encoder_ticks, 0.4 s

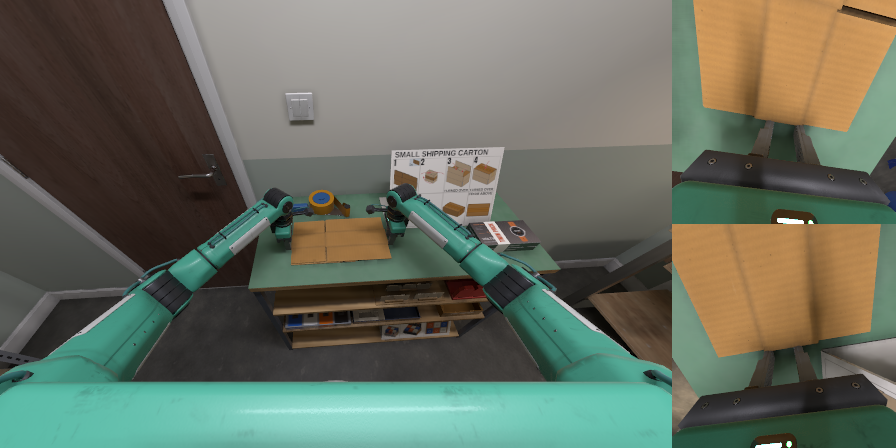R joints 47 24 -51 73 48 -93 -59, 668 -206 13, 0 0 -100, 100 5 0, 29. L joints 45 23 -51 78 47 -95 -47, 645 179 12, -1 1 -100, -100 -8 1, 30. Torso joints 752. Base. Head 0 48. Camera 134 0 691, 67 0 -75, 0 -100 0
2583,2325,1466,2880,2597,991,1376,29,2558,2314,1467,2933,2578,966,1510,30,752,0,0,2048,2048,2595

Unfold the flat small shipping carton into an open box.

2601,2319,1450,2904,2576,952,1406,29,2558,2310,1467,2932,2582,969,1510,30,752,0,0,2048,2048,2594
